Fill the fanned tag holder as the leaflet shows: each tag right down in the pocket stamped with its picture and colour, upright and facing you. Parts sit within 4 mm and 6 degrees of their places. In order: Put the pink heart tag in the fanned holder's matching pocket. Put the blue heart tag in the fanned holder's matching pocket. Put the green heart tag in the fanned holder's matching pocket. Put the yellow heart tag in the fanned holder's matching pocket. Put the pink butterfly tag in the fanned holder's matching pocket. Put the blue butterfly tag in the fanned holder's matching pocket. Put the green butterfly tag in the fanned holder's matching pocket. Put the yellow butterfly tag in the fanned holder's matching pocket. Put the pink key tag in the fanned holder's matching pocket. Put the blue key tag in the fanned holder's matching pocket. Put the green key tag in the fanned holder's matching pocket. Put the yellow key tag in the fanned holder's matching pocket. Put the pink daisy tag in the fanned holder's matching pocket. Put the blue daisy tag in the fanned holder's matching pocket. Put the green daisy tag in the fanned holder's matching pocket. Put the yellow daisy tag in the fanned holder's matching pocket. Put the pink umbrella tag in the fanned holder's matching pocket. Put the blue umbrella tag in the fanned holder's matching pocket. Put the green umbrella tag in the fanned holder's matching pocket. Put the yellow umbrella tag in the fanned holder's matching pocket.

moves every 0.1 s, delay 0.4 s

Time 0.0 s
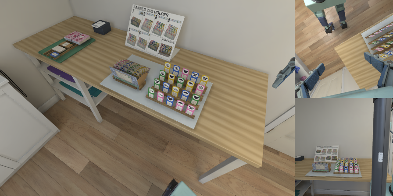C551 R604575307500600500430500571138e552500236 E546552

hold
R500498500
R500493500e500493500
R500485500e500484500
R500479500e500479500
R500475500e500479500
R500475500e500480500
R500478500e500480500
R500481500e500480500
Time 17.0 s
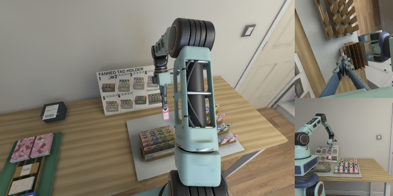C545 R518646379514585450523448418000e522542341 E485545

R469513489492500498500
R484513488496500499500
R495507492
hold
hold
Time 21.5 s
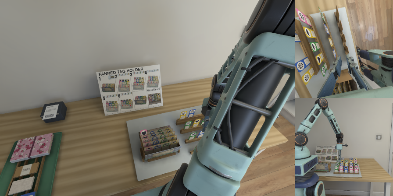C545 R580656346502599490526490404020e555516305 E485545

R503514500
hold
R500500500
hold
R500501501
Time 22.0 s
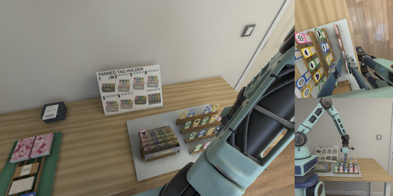C545 R594664343499600500526500404020e566520302 E485545

R499507501
R500514501
R500517501
R500514501
R500508500
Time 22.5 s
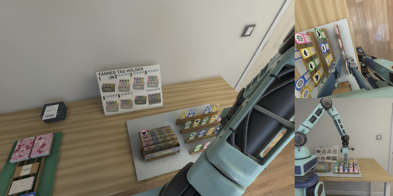C545 R594664343500600500526500404020e567520302 E485545

hold
hold
R500500501500500500480
hold
R500500500
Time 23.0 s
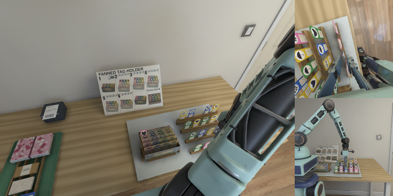C545 R594671343500600500526500404020e570524306 E485545

hold
hold
hold
hold
hold
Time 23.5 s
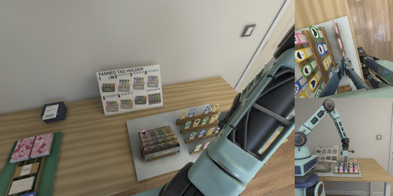C545 R594671343500600500526500404001e570524306 E485545

R500486500
R500470500
R499457500e478477480
R497451501499500500500
R487451505496500500500
R476458509493500499500
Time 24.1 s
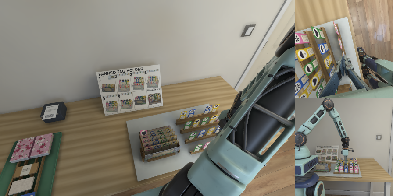C545 R594665343500600501526500404000e567521303 E485545

R463473515491500498500
R453489519489500498500
R450500520487500497500
R450504520487500497500
R449505520488500497500
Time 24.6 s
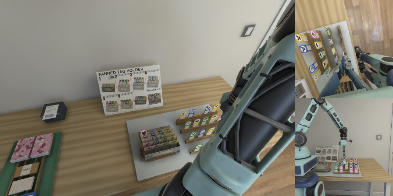C545 R587643346502600495526494404000e554512296 E485545

R449505520489500497500
R449505520489501498500
R450505520488501498500
R450505520488500497500
R449505520488500497500
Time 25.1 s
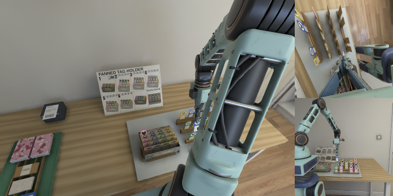C545 R559643357508596472525471408000e545515310 E485545

R449505520489500497500
R450505519489500498500
R449505519488500498500
R450507518488500497500
R453514511489500497500
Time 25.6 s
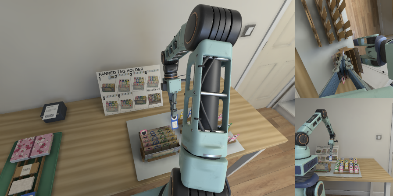C545 R529645369514585449522447418000e532533334 E485545

R461521501490500498500
R478523490494500499500
R495520485498500500500
R502511489
hold
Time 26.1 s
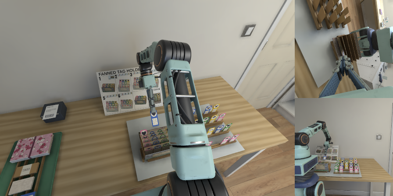C545 R503651375518571432519430431000e516560349 E485545

hold
hold
R500506499
R499512497500500499500
R500513493
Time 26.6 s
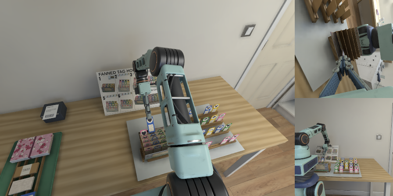C545 R502657371518570431519428433000e515561350 E485545

R502512490
R505514486
R505518481
R505517482
R504514486
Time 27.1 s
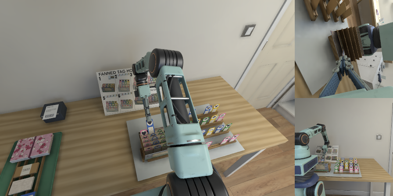C545 R502661369519569431518428433000e515562350 E485545

R503508492
R501504496500500500514
hold
hold
hold
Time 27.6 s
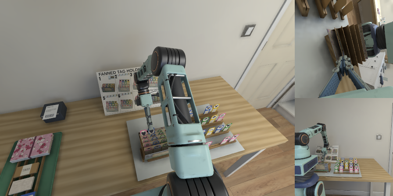C545 R504669360519569431518428433000e516561350 E485545

R500500500
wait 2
R499491509
R502482517501500500500
R520483514505500501500
R541488506508500502500
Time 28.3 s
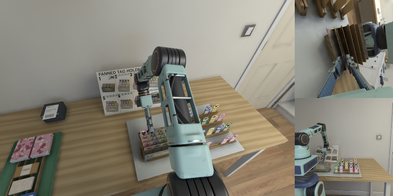C545 R504670360519569431518428433020e517560350 E485545

R552490501510500503500
R552491500510500503500
R552491500510500503500
R553492501510500503500
R552492500510500503500
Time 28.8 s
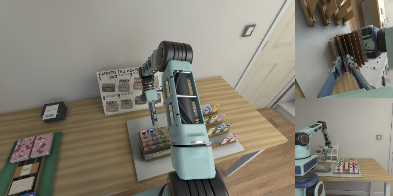C545 R513663365518574436519433428020e522553347 E485545

R552492500510500502500
R552492500510499502500
R552492501510500502500
R552491501510500502500
R553491500511500503500
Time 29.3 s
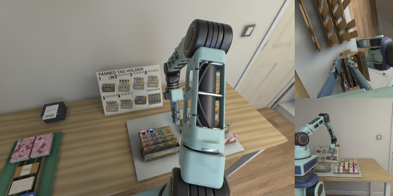C545 R542659365513586451523450417020e538537336 E485545

R552492500511500503500
R552492500510500502500
R552492501510500502500
R552492501510500502500
R552492500510500502500
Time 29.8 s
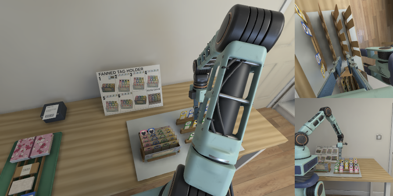C545 R571654366508595469525468409020e552528324 E485545

R551495500510500502500
R547508500510500502500
R540521500508500502500
R525527500505500501500
R510525501
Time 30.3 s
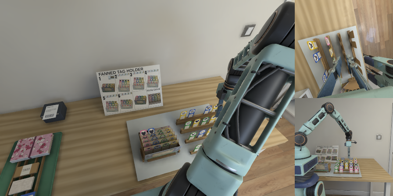C545 R599650366503599488526487404020e566526313 E485545

R501516501
hold
hold
R500499499501500500500
hold
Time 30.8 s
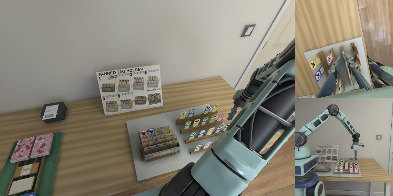C545 R617660366500600499526499403020e579534310 E485545

R500500500
hold
hold
R500508500
R500515501
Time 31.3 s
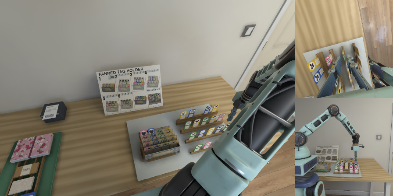C545 R617661366500600500526500403020e579534310 E485545

R500517502
R499515501
R500508500
hold
hold
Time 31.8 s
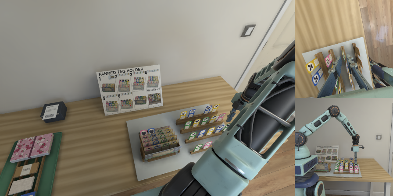C545 R617664366500600500526500403020e580536311 E485545

R500500500499500500480
hold
R500500500
hold
hold
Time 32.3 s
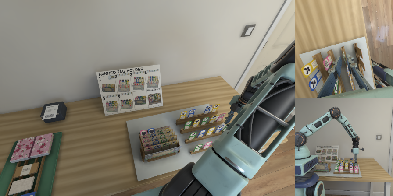C545 R617668367500600500526500403020e581538313 E485545

hold
hold
hold
R500486500
R500471500
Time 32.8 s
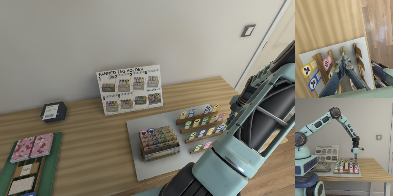C545 R617668367500600499526499403000e581538313 E485545

R499457500
R498450500
R492449501498500500500
R482453503496500500500
R467467506493500499500
R455482508490500498500
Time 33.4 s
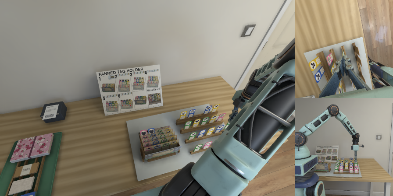C545 R617657367500600500526500403000e578532309 E485545

R449496509489500497500
R447504509488500497500
R448507508488500497500
R447508508489500498500
R448508508489500498500
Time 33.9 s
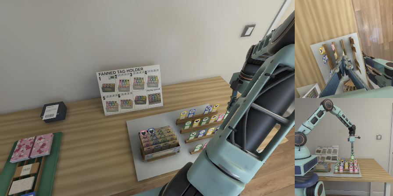C545 R601636369503599489526488404000e562522310 E485545

R448508508489500498500
R447508509489500497500
R446508509489500497500
R447508509489500498500
R448508508489500498500
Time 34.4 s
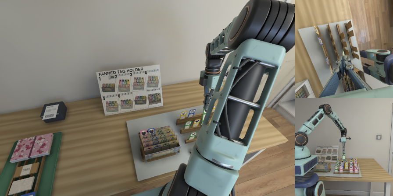C545 R575639373508595470525469408000e553526321 E485545

R447507508489500497500
R447507508490500497500
R447508508489500498500
R450509507489500498500
R454517499490501498500
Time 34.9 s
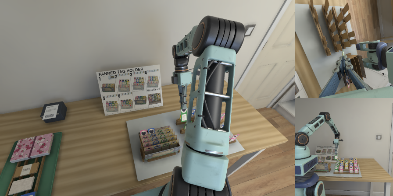C545 R543643378514585449522447418000e537541339 E485545

R462524489492501498500
R480524483495500499500
R495520483498500500500
R501511489
hold
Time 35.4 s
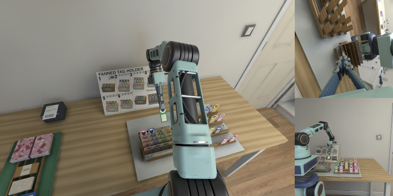C545 R518648380518573434519432429000e524558349 E485545

R500500500500500500500
hold
R500501500
R499506499499499499500
R499512497499499498500
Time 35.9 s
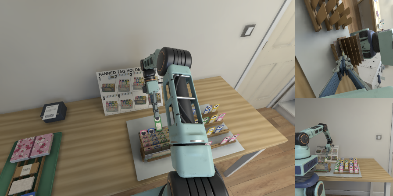C545 R512657374518570431518428433000e521561351 E485545

R501513493
R503512490
R504514485
R505517481
R505517482
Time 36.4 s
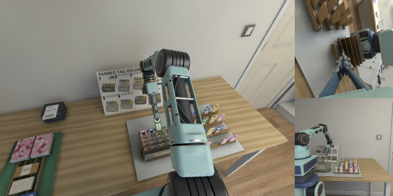C545 R512659373520569430518427434000e520564351 E485545

R504515485
R503509491
R501504497500499500514
R501502498
R500501499500500500500
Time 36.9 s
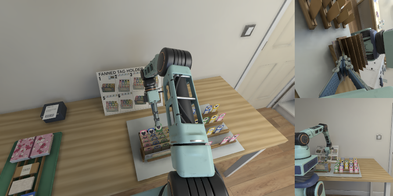C545 R515668364520569430518427434000e522562351 E485545

hold
hold
hold
R501490510501500500500
R504481518503500501500
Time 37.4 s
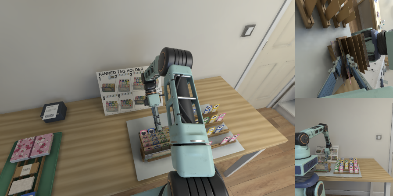C545 R515670363520569430518427434020e522562351 E485545

R521482515510500503500
R539488507516500504500
R547491503518500505500
R547492503518500506500
R547493503518500506500
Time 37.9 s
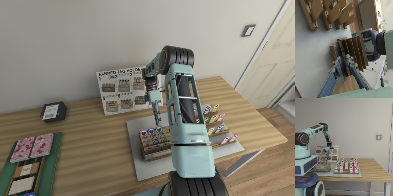C545 R517665367520572433519430431020e523560350 E485545

R548492502518500505500
R548492502519500505500
R548492502519500505500
R548492502518500505500
R546493503517500505500
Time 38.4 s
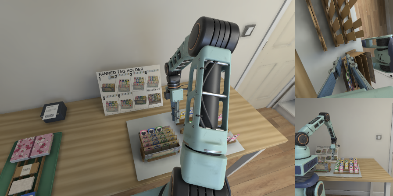C545 R542661369511591461524459412020e539537336 E485545

R535498502514500504500
R524502502510501502500
R512503501
R503501500501500500500
hold
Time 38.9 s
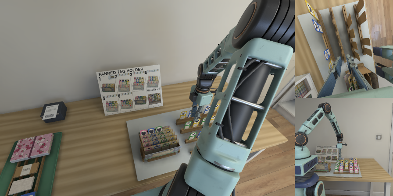C545 R569657371501600496527496404020e557523315 E485545

hold
R500508501
R500515501
R499517501
R500514501
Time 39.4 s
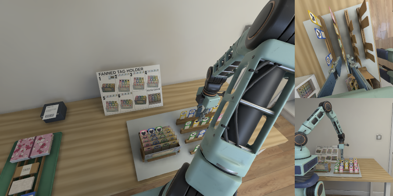C545 R572658371500600500526500403020e559522313 E485545

R500509500
R500503500
hold
R500499500500500500480
R500500500
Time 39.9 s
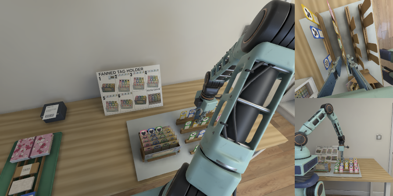C545 R572665371500600500526500403020e561526317 E485545

hold
hold
hold
hold
hold
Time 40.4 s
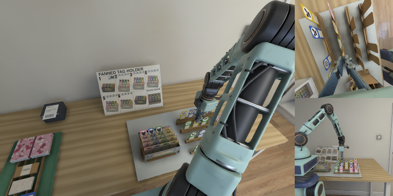C545 R572665371500600500526500403003e561526317 E485545

hold
R500486500
R500470500
R500457500
R498450500
R491450502496500500500
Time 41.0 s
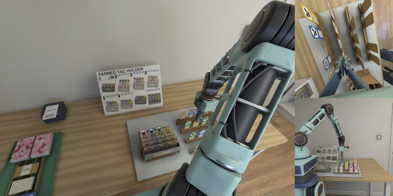C545 R572663371500600500526500403000e560525315 E485545

R483456503491500499500
R473475506487500497500
R464495508483500495500
R460511509481500495500
R459518509481500495500
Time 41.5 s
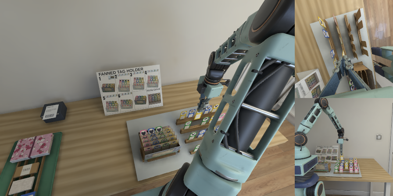C545 R569640372501600497526497404000e554516306 E485545

R460520508481500495500
R459519508482500495500
R460519508482500495500
R460519508482500496500
R460520507482500496500
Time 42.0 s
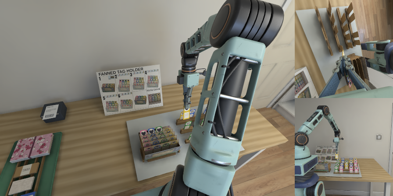C545 R549640376509593465524464410000e546525323 E485545

R463521505484500496500
R476521496489500497500
R490520489494500498500
R499512491
R500504497
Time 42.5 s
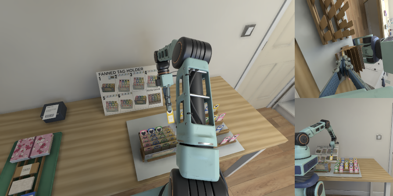C545 R528650380517575436520434428000e532553347 E485545

hold
R500500500
R501501500
R501506498
R501511496
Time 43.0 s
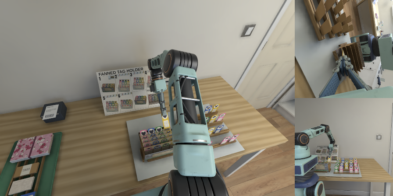C545 R523657377519569430518428433000e527564352 E485545

R501512493
R502512490
R504515485
R505518481
R505517482
R504513486
